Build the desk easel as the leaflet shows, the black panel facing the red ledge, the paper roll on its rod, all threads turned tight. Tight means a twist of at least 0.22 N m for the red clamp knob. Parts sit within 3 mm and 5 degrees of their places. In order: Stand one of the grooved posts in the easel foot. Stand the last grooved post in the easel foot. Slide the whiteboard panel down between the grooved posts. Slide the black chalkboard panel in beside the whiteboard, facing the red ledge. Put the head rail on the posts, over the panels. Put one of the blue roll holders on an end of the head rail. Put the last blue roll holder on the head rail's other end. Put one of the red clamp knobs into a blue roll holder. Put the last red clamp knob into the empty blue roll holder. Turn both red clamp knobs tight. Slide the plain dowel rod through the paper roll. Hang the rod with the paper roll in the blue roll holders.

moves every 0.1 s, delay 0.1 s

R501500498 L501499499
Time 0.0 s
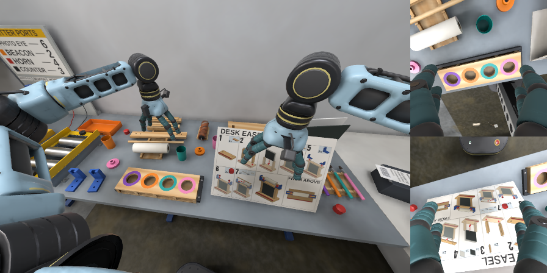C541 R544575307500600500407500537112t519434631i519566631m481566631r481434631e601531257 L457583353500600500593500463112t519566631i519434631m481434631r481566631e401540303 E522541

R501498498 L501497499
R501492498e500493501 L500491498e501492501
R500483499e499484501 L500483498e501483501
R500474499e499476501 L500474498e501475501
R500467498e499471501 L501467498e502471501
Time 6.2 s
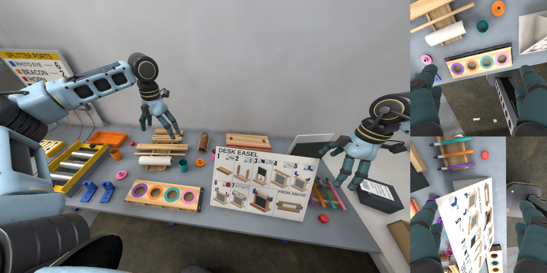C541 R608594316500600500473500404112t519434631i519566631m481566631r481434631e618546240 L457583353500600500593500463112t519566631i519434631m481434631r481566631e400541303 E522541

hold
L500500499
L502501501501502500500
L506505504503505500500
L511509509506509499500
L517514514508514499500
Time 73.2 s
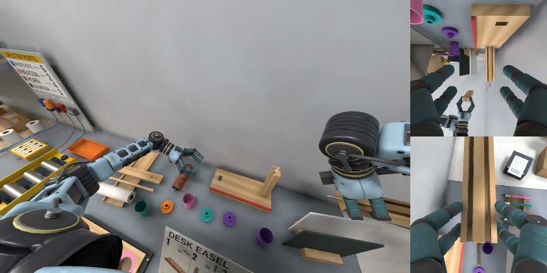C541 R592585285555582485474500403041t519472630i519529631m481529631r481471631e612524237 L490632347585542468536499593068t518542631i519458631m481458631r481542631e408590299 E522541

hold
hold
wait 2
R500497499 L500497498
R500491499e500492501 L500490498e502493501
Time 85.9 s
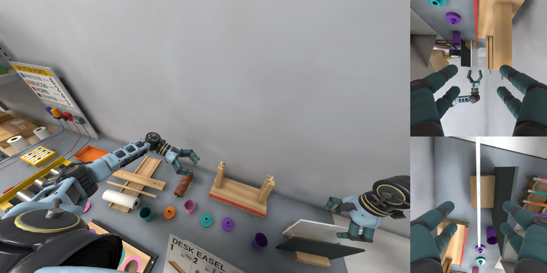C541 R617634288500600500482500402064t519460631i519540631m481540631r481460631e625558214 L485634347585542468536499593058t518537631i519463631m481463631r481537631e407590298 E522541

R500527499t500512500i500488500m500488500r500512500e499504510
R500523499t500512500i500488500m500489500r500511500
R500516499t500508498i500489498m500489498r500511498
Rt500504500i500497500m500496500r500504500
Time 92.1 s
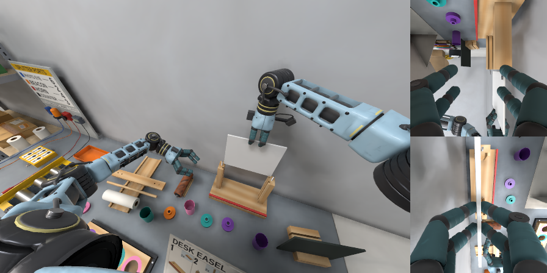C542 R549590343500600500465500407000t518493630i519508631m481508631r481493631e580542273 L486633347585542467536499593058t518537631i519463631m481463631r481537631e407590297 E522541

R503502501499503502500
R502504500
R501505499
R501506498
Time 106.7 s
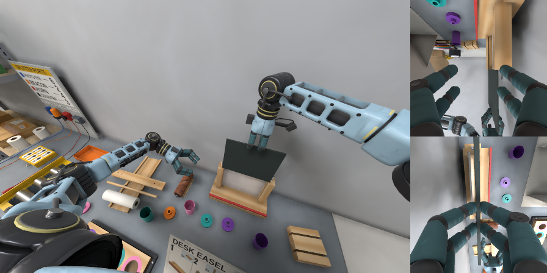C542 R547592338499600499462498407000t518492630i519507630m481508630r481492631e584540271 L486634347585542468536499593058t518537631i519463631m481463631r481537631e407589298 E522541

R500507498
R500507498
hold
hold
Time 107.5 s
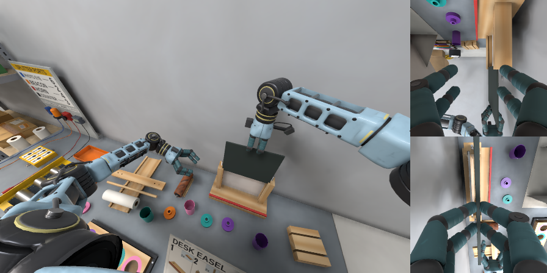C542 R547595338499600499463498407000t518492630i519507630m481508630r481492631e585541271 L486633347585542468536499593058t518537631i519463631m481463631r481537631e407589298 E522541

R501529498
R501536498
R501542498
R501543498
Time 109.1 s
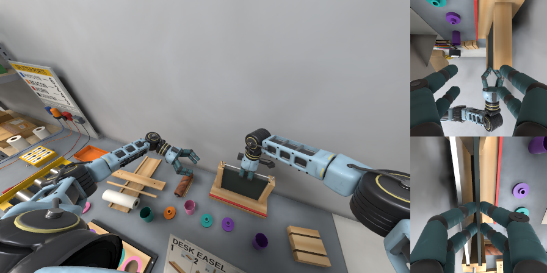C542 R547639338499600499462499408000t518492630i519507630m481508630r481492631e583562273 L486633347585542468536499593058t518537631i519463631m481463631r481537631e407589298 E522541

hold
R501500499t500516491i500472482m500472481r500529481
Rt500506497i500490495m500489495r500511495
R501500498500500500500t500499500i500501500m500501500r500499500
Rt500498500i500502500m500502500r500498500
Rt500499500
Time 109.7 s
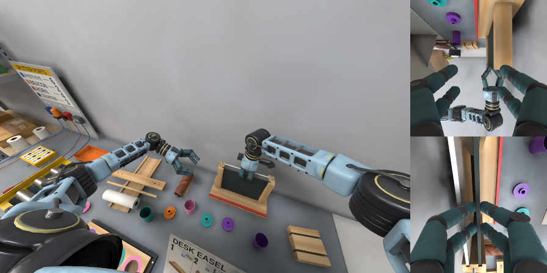C541 R548639338499600499462499408003t518490630i519509631m481510631r481491631e583563273 L486633347585542468536499593058t518537631i519463631m481463631r481537631e407590298 E522541

R501500499 L498500499501500501500
R501497499 L487504501502500505500
R500491499 L472510503503499511500
R500481499 L453517506505499517500
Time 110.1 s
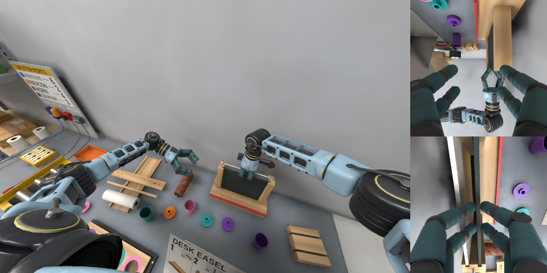C542 R548639338499600499462499408005t518489630i519510631m481511631r481490631e582562273 L483634347584545468536499593058t518537631i519463631m481463631r481537631e406589298 E522541

R500471498m500499499e503483500 L439521508507498522500
R500469498t500501500i500501500m500500499r500498500 L430524509509498525500
R500472498t500500501i500502500m500501500 L427526509509498527500
R501482498t500499501m500502501 L426527510509498528500
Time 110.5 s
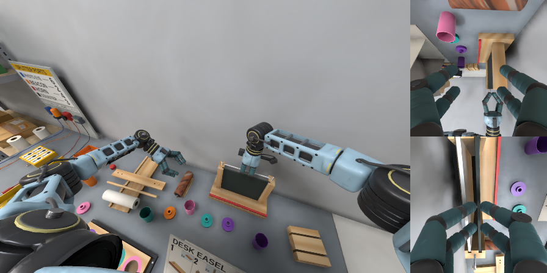C542 R547631338499600499462499408004t518490630i519510631m481510630r481489631e584558273 L464642350571565474534500594058t518537631i519463631m481463631r481537631e401583296 E522541

R501490498t500498501m500502501 L426527510509498528500
Ri500501500 L426527511509498529500
L426527510509498529500
L425527510509498529500
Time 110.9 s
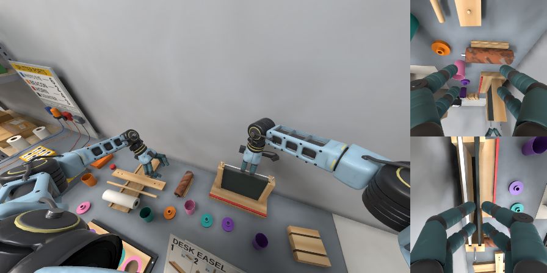C542 R548627338499600499462499408008t518488631i519512631m481512631r481488631e585556273 L440652354549585483532501595058t518537631i519463631m481463631r481537631e396578294 E522541

L426527510510498528500
L426528510510498528500
L428527510509498528500
L438524508508499525500
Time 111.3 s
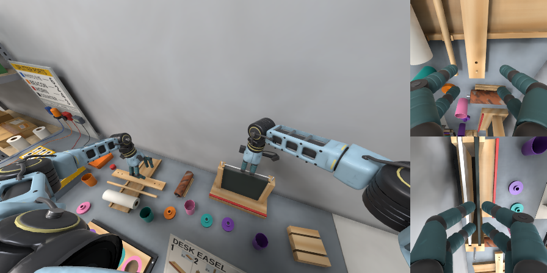C542 R548627338499600499462499408008t518488631i519512631m481512631r481488631e585556273 L416661358522597493529500596058t518537631i519463631m481463631r481537631e394575293 E522541

L451519507507499520500
L469512504
hold
L495501499501500503500
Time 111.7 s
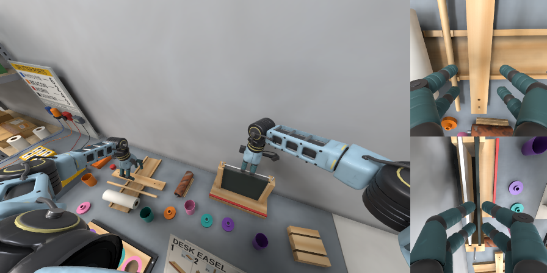C542 R548627338499600499462499408008t518488631i519512631m481512631r481488631e585556273 L401667361503600499528500596058t518537631i519463631m481463631r481537631e395576293 E522541

hold
hold
hold
Rt500488500i500512500m500512500r500488500 L501508499
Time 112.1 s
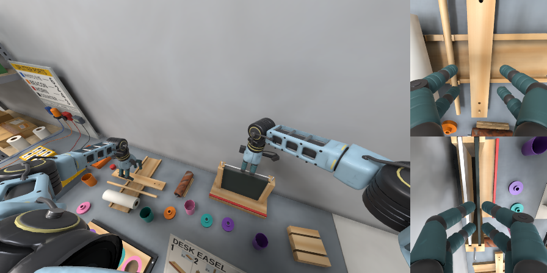C542 R548627338499600499462499408008t518488631i519512631m481512631r481488631e585556273 L399667361500600500528500596058t518537631i519463631m481463631r481537631e395576293 E522541

Rt500487500i500513500m500513500r500487500 L501518500
L501529500
L502535500501500501500
L502535500
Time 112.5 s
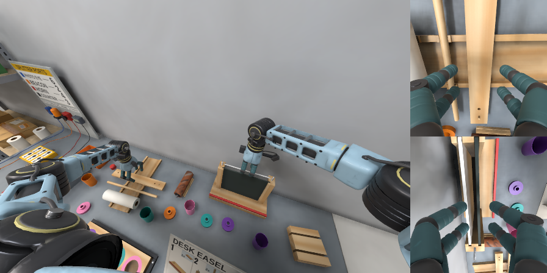C541 R548627338499600499462499408032t518476631i519524631m481524631r481476631e585556273 L399673362501600500528500596058t518537631i519463631m481463631r481537631e397580294 E522541

L501532499
L501523499
L500515499
L501508499
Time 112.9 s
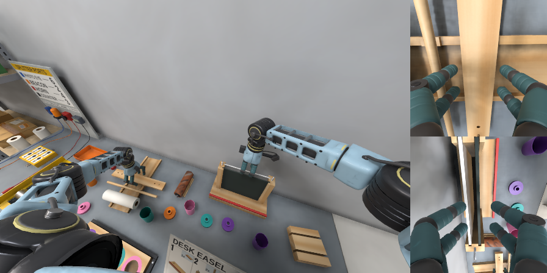C542 R548627338499600499462499408034t518475631i519525631m481525631r481475631e585556273 L399683362500600500528500596058t518537631i519463631m481463631r481537631e403587296 E522541

L501503498
hold
hold
hold
hold
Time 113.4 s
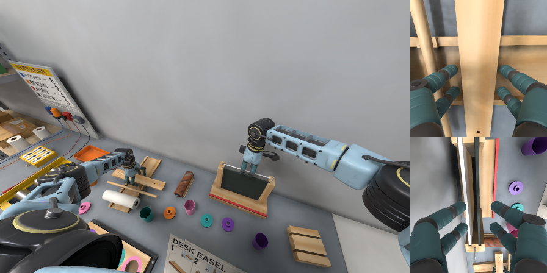C542 R548627338499600499462499408034t518475631i519525631m481525631r481475631e585556273 L399685362499600500528500596058t518537631i519463631m481463631r481537631e405588297 E522541

hold
hold
L500498499
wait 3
Lt500495500i500505500m500505500r500495500
hold
Lt500495500i500505500m500505500r500495500
Lt500495500i500505500m500505500r500495500
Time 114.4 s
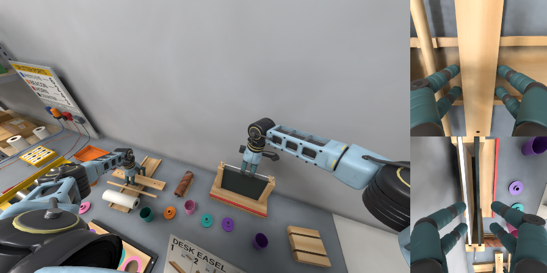C542 R548627338499600499462499408034t518475631i519525631m481525631r481475631e585556273 L399685362500600500528500596050t518533631i519466631m481467631r481534631e405588297 E522541

Lt500495500i500505500m500505500r500495500
Lt500497500
Lt500488496i500519495m500519495r500481495
Lt500478493i500534488m500534488r500467488
R503496491 L501497499t500474491i500539484m500538484r500462484
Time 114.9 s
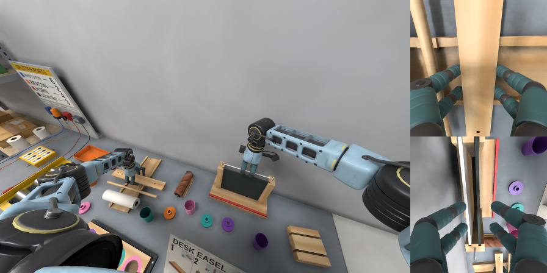C542 R548627338499600499462499408034t518475631i519525631m481525631r481475631e585556273 L399685362500600500528500596043t518529631i519470631m481470631r481530631e405588297 E522541

R507491478500499500500 L501493499t500477492i500536485m500536485r500465486
R513483460500498499500 L501481499t500479493i500534487m500533487r500467487
R518477443500497499500 L501465498t500480494i500532488m500532488r500469488
R521472431500497499500 L505450497t500481494i500531489m500530489r500470489
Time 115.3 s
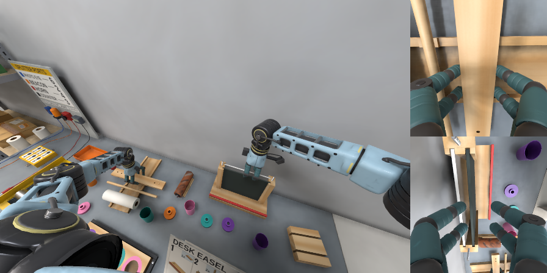C542 R549625333500600499462499407034t518475631i519525631m481525631r481475631e590553270 L399683362499600500528500596041t518528630i519471631m481471631r481529631e404587296 E522541

R523470425500497500500 L513440496i500530490r500471490
R521471429500497500500 L526437494t500482495m500529490
R518476439499497500500 L541438493r500472490
R512483456 L553442492
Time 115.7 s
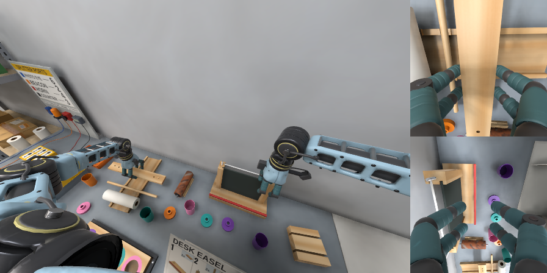C541 R556615310500600501466501406034t518475631i519525631m481525631r481475631e607546256 L404664362499600501528499596041t518528630i519471631m481471631r481529631e395576293 E522541

R507491474 L560445491499501500500
L564447491
L565448491
R501499498 L567450490500501499500
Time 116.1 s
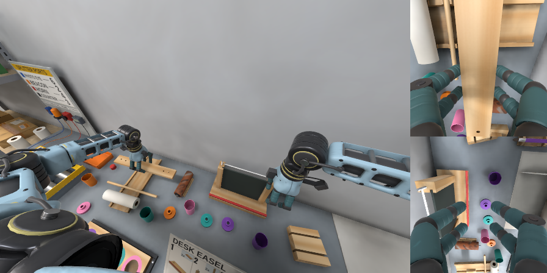C541 R558612301501600500467500406034t518475631i519525631m481525631r481475631e612544249 L422647359499600501529500596041t518528630i519471631m481471631r481529631e392569292 E522541

L569452490500502499500
L571455489
L573458489
L574461489
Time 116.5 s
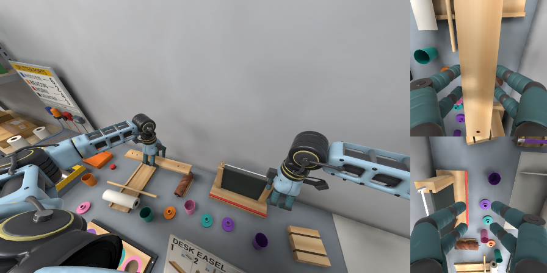C541 R558612301501600500467500406034t518475631i519525631m481525631r481475631e613544249 L441634356499600501530500595041t518528630i519471631m481471631r481529631e395570296 E522541

L576464489500502500500
L577468489
L578472489
L579476488500501499500
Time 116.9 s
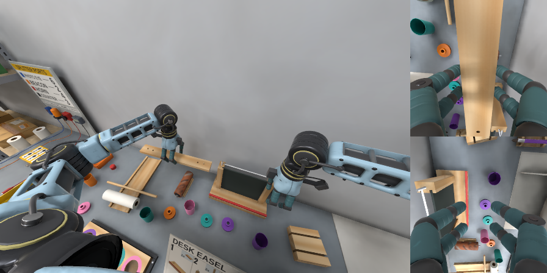C541 R558612301501600500467500406034t518475631i519525631m481525631r481475631e612544249 L465623353499600500532500595041t518528630i519471631m481471631r481529631e406576305 E522541

L580480488500502499500e559499531
L581484487e559488529
L581488487500502500500e564486525
L581492488
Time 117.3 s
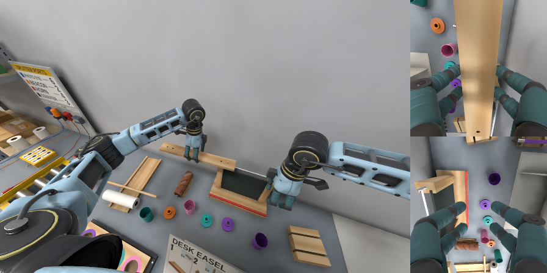C541 R558612301501600500467500406034t518475631i519525631m481525631r481475631e612544249 L493616349499600500533500594041t518528630i519471631m481471631r481529631e424577315 E522541

L581496488
L582500488500502499500
L582504487
L580507487
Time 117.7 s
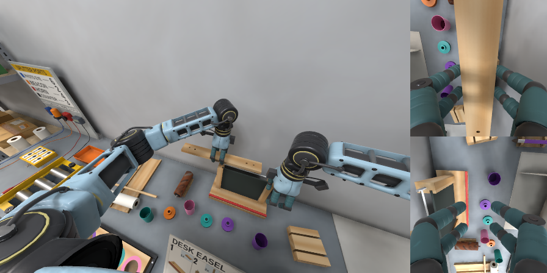C542 R558612301501600500467500406034t518475631i519525631m481525631r481475631e612544249 L519615346499600499535501594041t518528630i519471631m481471631r481529631e446574320 E522541

L577510488501501499500
L565514489
L546521492501501499500
L527523495
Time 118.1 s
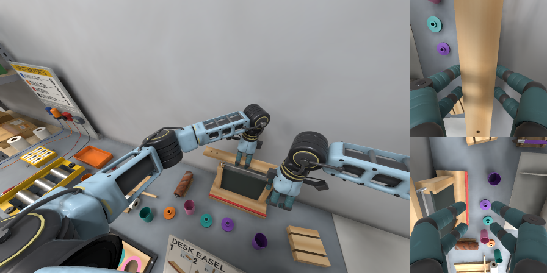C541 R558612301500600500467500406034t518475631i519525631m481525631r481475631e612544249 L543618343498600499536501593041t518528630i519471631m481471631r481529631e470572316 E522541

L512522498
L503516499
L499509500
hold
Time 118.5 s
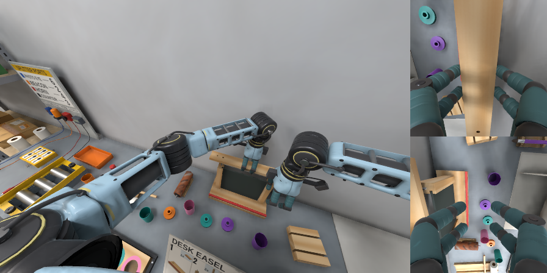C541 R558612301500600500467500406034t518475631i519525631m481525631r481475631e612544249 L548625342499600500536501593041t518528630i519471631m481471631r481529631e477572313 E522541

hold
L499500499
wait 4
R497499500 L497500499
hold
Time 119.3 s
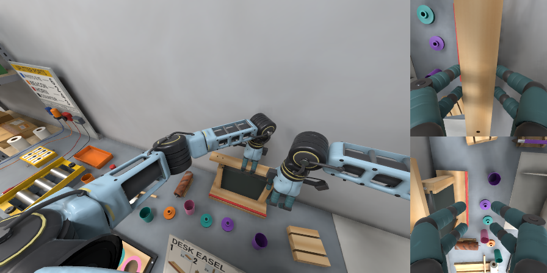C541 R558612301500600500467500406034t518475631i519525631m481525631r481475631e612544249 L548626342499600500536500593041t518528630i519471631m481471631r481529631e477573313 E522541

hold
hold
L498499499
hold
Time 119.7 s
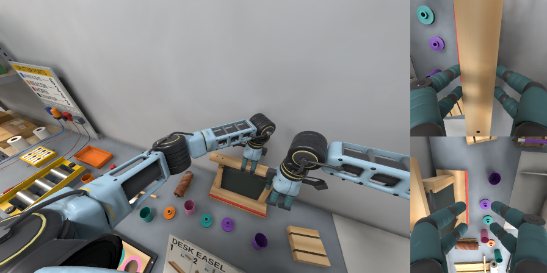C541 R558612301500600500467500406034t518475631i519525631m481525631r481475631e611544249 L547626342499600500536500593041t518528630i519471631m481471631r481529631e477573313 E522541

hold
L498499498
L497500497500501500500t500483495i500529489
L496502496
L497504497500501499500
L497505498i500530489m500530489r500471490
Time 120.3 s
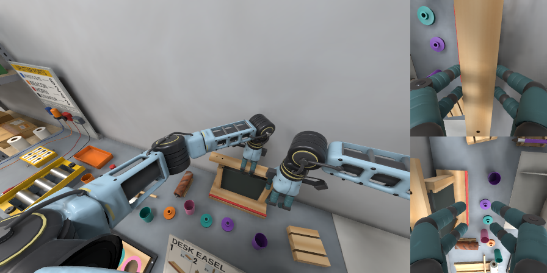C541 R558612301500600500467500406034t518475631i519525631m481525631r481475631e611544249 L547626341499600500537500593041t518529630i519471631m481471631r481529631e476574313 E522541

L498506499
L498506499
L499507499
L499507499
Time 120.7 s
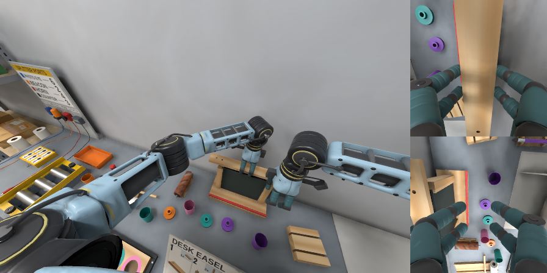C541 R558612301500600500467500406034t518475631i519525631m481525631r481475631e612544249 L547629341500600500537500593041t518529630i519471631m481471631r481529631e475575313 E522541

L499507499
L499507499
L499506499
L498506499
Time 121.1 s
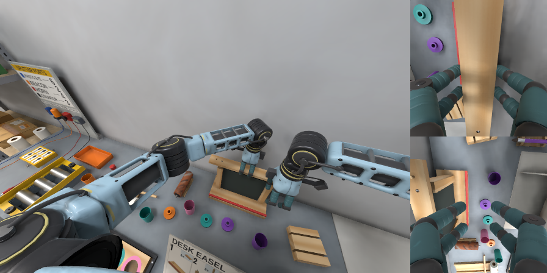C541 R558612301500600500467500406034t518475631i519525631m481525631r481475631e612544249 L547631341500600500537500593041t518529630i519471631m481471631r481529631e476576313 E522541

L498506499
L498507499
L499507499
L499507499
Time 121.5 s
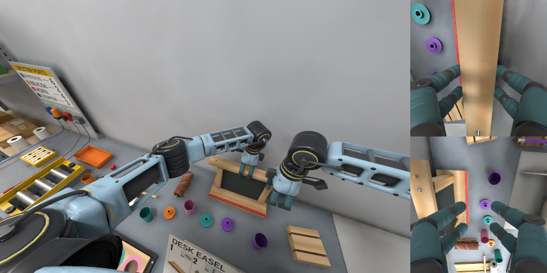C541 R558612301500600500467500406034t518475631i519525631m481525631r481475631e612544249 L547633341500600500537500593041t518529630i519471631m481471631r481529631e476577312 E522541

L499506499
hold
Lt500482495i500531488m500531488r500470489
L499499499
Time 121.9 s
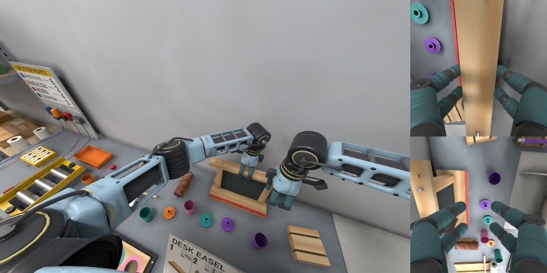C541 R558612301500600500467500406034t518475631i519525631m481525631r481475631e612544249 L547635342500600500537500593041t518529630i519471631m481471631r481529631e476577312 E522541

hold
hold
hold
hold
hold
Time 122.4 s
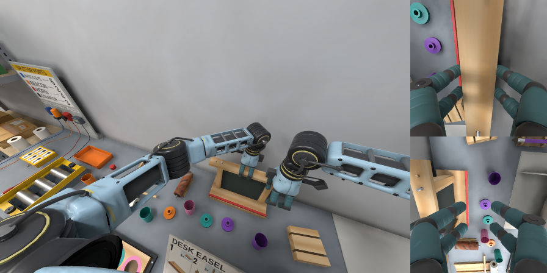C541 R558612301500600500467500406034t518475631i519525631m481525631r481475631e611544249 L547635342500600500537500593041t518529630i519471631m481471631r481529631e476577312 E522541

Lt500489498i500519495m500519495r500481495
Lt500498500i500503500m500503500r500497500
Lt500502500i500498500m500498500r500502500
Lt500503500i500496500m500496500r500503500
L498500499t500508500i500493500m500493500r500508500
R501499497 L498499499t500510500i500491500m500490500r500510500
R512499489 L498494499t500507500i500493500m500493500r500507500
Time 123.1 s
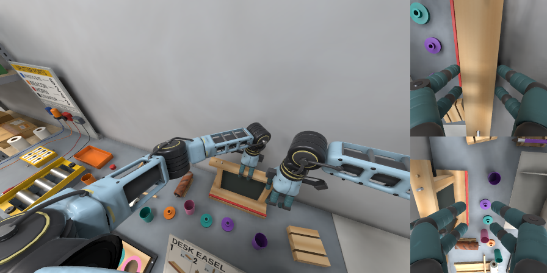C541 R558612301500600500467500406034t518475631i519525631m481525631r481475631e612544249 L547635342500600500537500593054t518535631i519465631m481465631r481535631e476577312 E522541

R522499480 L498486498i500496500
R521500481 L496470498
R513500486 L490457496
L472455492
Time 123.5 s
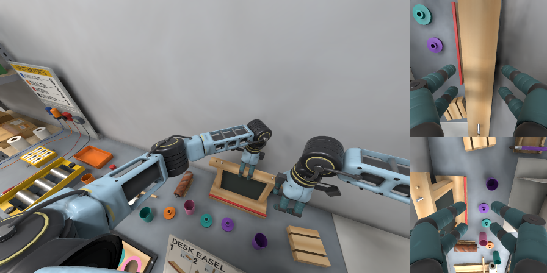C541 R563612297500600500467500406034t518475631i519525631m481525631r481475631e615545243 L546630341500600500537500593063t518540631i519460631m481460631r481540631e475576313 E522541

L453462489
L446472489
L452479489
L468487492
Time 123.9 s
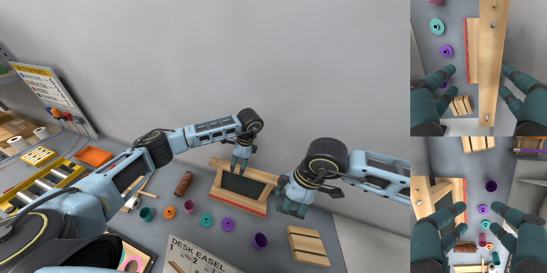C541 R564612296500600500467500406034t518475631i519525631m481525631r481475631e616545241 L534618339501600501537499593064t518540631i519460631m481460631r481540631e462574318 E522541

hold
hold
hold
hold
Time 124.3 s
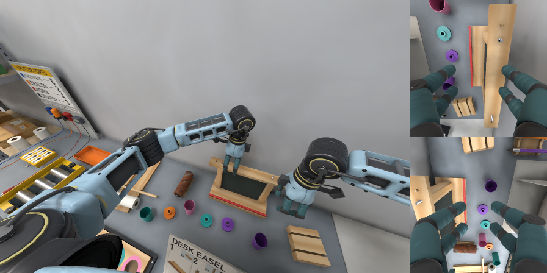C541 R564612296500600500467500406034t518475631i519525631m481525631r481475631e616545242 L529616337501600500537500593064t518540631i519460631m481460631r481540631e455575319 E522541

hold
hold
B499503500
B497508500
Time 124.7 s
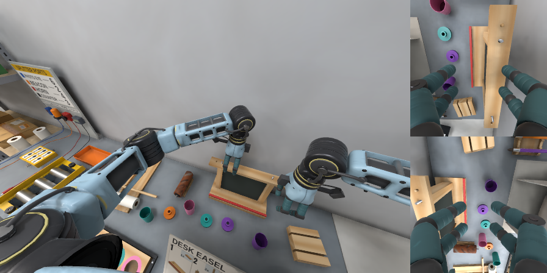C541 R564612296500600500467500406034t518475631i519525631m481525631r481475631e616545242 L528616337500600500537500593064t518540631i519460631m481460631r481540631e455575319 E522541

B494514500
L496499499500500500500 B491519500
B489524500
B487530500
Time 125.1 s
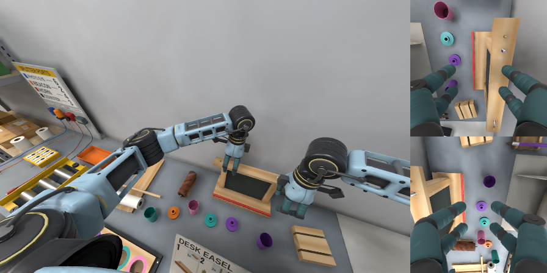C542 R564612296500600500467500406034t518475631i519525631m481525631r481475631e617545242 L528616337500600500537500593064t518540631i519460631m481460631r481540631e455575319 E521541

B485535501
B483539501
B481543500
B479548500
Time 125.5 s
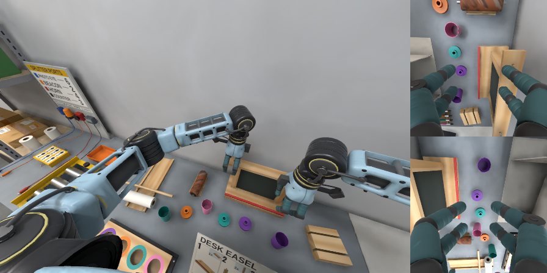C541 R564612296500600500467500406034t518475631i519525631m481525631r481475631e616545242 L528616337499600500537500593064t518540631i519460631m481460631r481540631e454574319 E521541

R498499499 B477552500
B475555501
B474558501
B474561501
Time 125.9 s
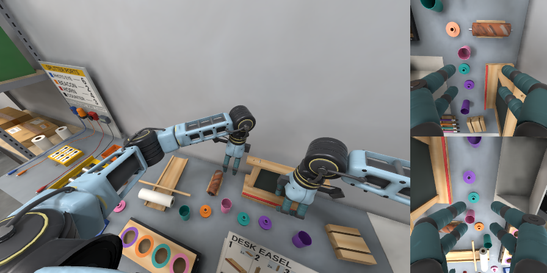C541 R564612296500600500467500406034t518475631i519525631m481525631r481475631e619545242 L528616337500600500537500593064t518540631i519460631m481460631r481540631e458574319 E521541

B473563500
B471565500
B471566500
B471567501
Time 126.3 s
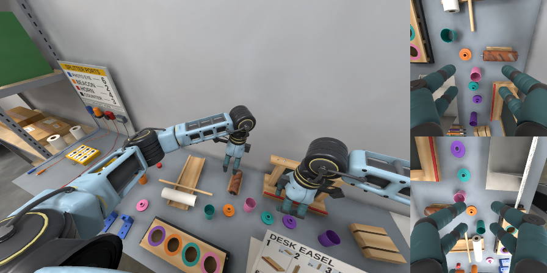C542 R564612296500600500467500406034t518475631i519525631m481525631r481475631e616545241 L528616337500600500537500593064t518540631i519460631m481460631r481540631e455574319 E522541

B470567501
B470567501
B471566500
B472565500
